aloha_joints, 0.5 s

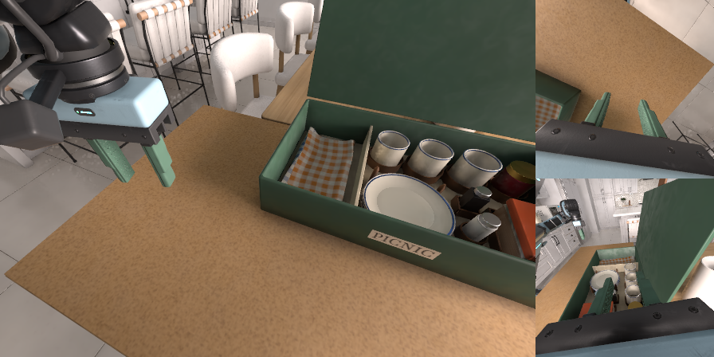R joints 126 81 -68 56 -26 98 -82, 499 -553 270, 38 89 -26, 92 -36 13, 40. L joints 142 40 -80 115 -71 103 -110, 446 162 172, 0 0 -100, 14 99 0, 49. Torso joints 242. Base. Head 0 48. Camera 242 0 389, 67 0 -74, 0 -100 0
[2.473, 0.706, -1.394, 2.004, -1.239, 1.798, -1.925, 0.45, 2.197, 1.416, -1.182, 0.976, -0.451, 1.714, -1.428, 0.36, 0.242, 0.000, 0.000, 0.000, -0.001, 0.839]

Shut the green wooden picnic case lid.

[2.467, 0.707, -1.397, 2.005, -1.244, 1.794, -1.926, 0.45, 2.246, 1.259, -1.212, 0.619, -0.389, 1.691, -1.286, 0.36, 0.244, 0.000, 0.000, 0.000, -0.001, 0.839]
